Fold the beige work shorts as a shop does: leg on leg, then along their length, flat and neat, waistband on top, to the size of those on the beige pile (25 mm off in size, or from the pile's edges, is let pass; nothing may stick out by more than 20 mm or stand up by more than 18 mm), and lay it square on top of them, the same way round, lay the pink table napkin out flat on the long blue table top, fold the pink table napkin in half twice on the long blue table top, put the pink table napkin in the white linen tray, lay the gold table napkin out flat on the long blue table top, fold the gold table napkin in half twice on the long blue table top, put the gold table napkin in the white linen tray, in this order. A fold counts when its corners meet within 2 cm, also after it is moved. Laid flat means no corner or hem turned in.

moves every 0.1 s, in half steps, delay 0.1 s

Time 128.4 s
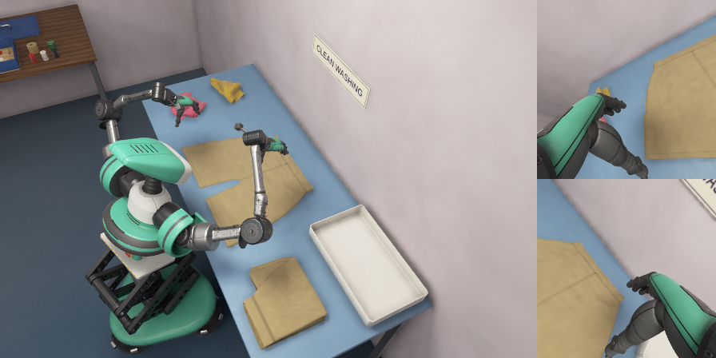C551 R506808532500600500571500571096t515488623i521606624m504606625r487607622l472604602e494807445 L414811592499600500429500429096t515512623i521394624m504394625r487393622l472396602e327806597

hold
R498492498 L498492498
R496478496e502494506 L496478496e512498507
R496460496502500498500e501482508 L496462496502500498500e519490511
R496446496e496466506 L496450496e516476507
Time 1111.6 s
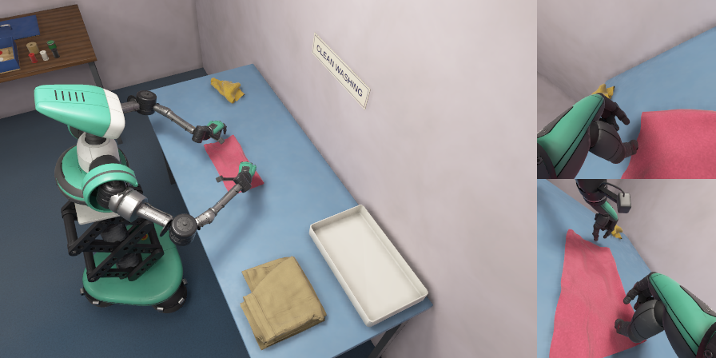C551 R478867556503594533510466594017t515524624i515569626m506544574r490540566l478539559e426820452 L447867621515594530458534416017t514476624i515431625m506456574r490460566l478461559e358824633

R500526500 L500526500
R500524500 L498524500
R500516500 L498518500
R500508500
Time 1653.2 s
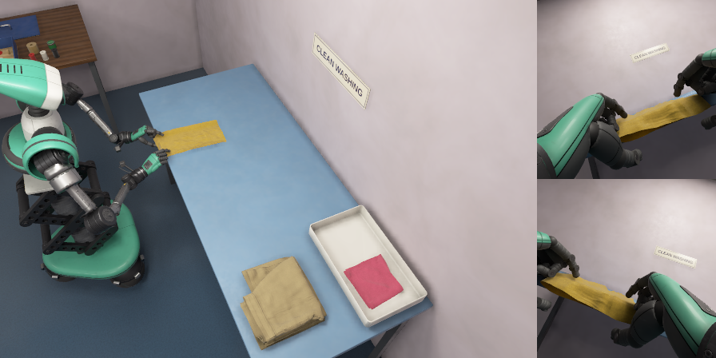C551 R376883599553549569548415523040t515509624i514583626m506544574r490541566l478540559e335850482 L363883628587548496452585478040t515491624i515416626m506457574r490460566l479461559e249845673

L498504500
L500504500
hold
hold
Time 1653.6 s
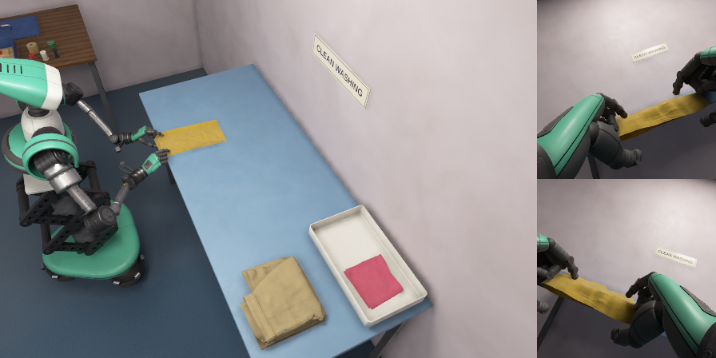C551 R376883599553549569548415523040t515509624i514583626m506544574r490541566l478540559e335850482 L363884628587548496452585477040t515491624i515416626m506457574r490460566l479461559e249846673

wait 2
L500502500
L500504500
L498506500
hold
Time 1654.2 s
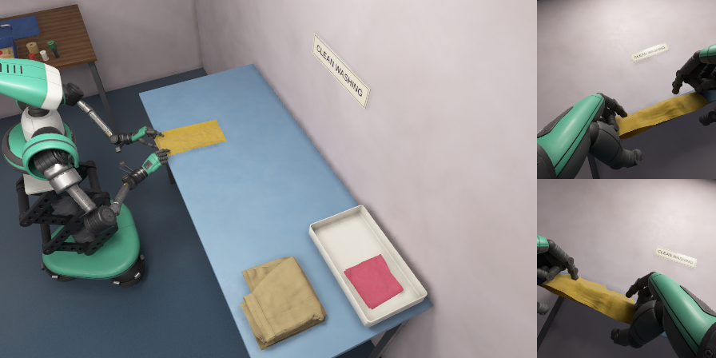C551 R376883599553549569548415523040t515509624i514583626m506544574r490541566l478540559e335850482 L363884628588548496452585478040t515491624i515416626m506457574r490460566l479461559e249846673

L500506500
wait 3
Lr499500500
hold
hold
R500502500 Li500501499
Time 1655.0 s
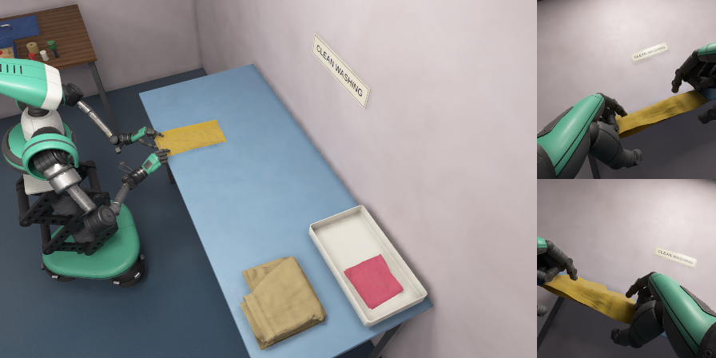C551 R376883599553549569548415523040t515509624i514583626m506544574r490541566l478540559e335850482 L362885628588548496452585478040t515491624i515415626m506457574r489460566l479461559e249846673

hold
Lr501501501
hold
Li499501500
hold
Li500501501r500500499
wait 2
R502502502 Li500502500
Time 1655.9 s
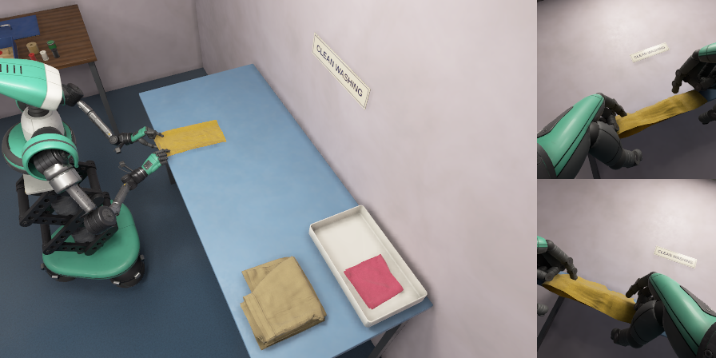C551 R376883599553549569548415522040t515509624i514583626m506544574r490541566l478540559e335850482 L362885628588548496452585478040t515491624i515415626m506457574r490460566l479461559e249846673

hold
R500502500
Lr500500499
R500502500
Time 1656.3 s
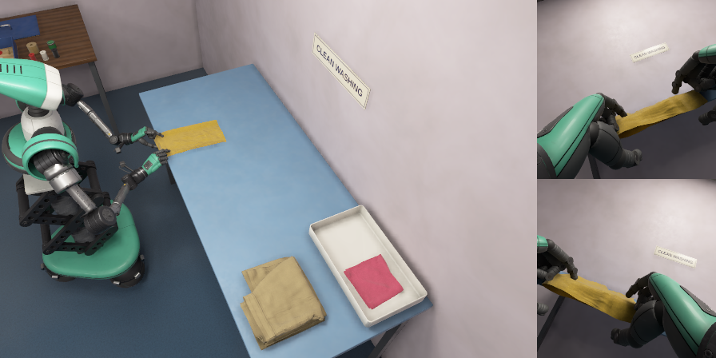C551 R376883599553549569548415522040t515509624i514583626m506544574r490541566l478540559e335850482 L362885628588548496452585478040t515491624i515416625m506457574r490460566l479461559e249846673

R502502500
Li501502500
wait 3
R500502500 Li500501500
hold
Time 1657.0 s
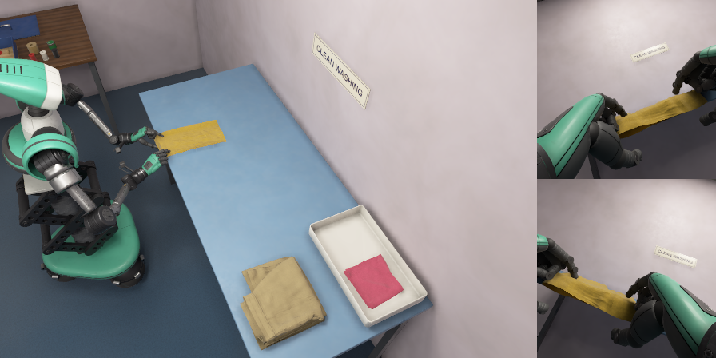C551 R376883599553549569548415522040t515509624i514583626m506544574r490541566l478540559e335850482 L362885628588548496452585478040t515491624i516416625m506457574r490460566l479461559e249846673

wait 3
R500502502
Li499501500
hold
hold
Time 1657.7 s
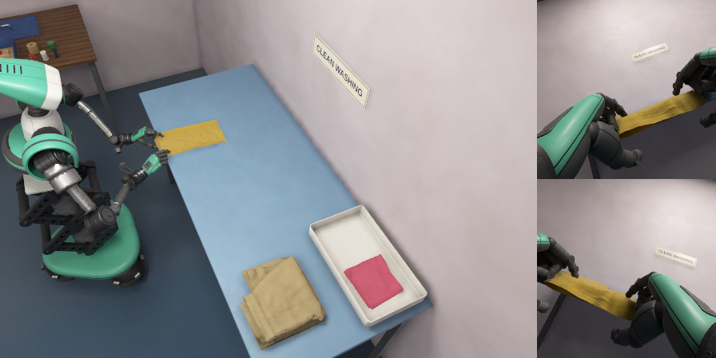C551 R376884599553549569548415522040t515509624i514583626m506544574r490541566l478540559e335850482 L362885628588548496452585478040t515491624i515416625m506457574r490460566l479461559e249846673

Lr500499500
hold
R502502500
Lr500500501
hold
R500500500 Lr500501501
hold
Li501502500
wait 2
Li500502500
Lr500500499
R500502500
hold
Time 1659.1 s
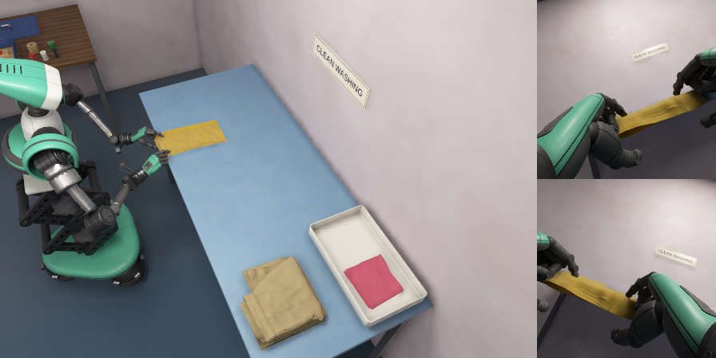C551 R376884599553549569548415522040t515509624i515583626m506544574r490541566l478540559e335850482 L362885628588548496452585478040t515491624i515416625m506457574r490460567l479461559e249846673

R500502502
Li500502500
R502502500
hold
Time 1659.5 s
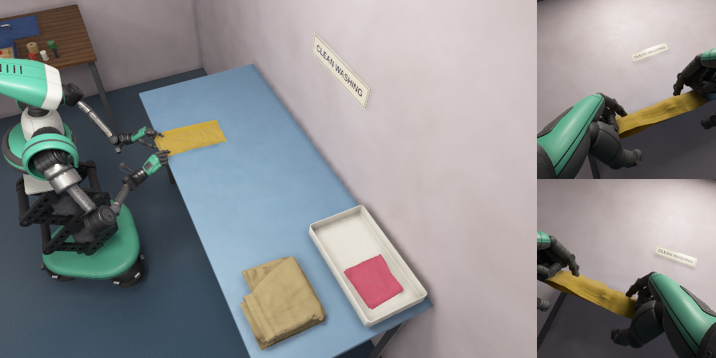C551 R376885599553549569548415522040t515509624i514583626m506544574r490541566l478540559e335850482 L362885628588548496452585478040t515491624i515416625m506457574r490460566l479461559e249846673

hold
Ri501501500
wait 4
R500502500
hold
hold
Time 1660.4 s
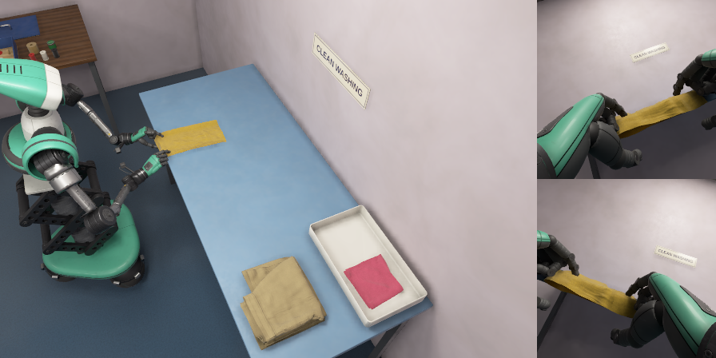C551 R376885599553549569548415522041t515509624i515585626m506544574r490541566l478540559e335850482 L362885628588548496452585478040t515491624i515416625m506457574r490460566l479461559e249846673

hold
R500502502
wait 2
Ri499499500r500499501 Li499502500
hold
Ri499498500
R502502500i500498500 Li500502500
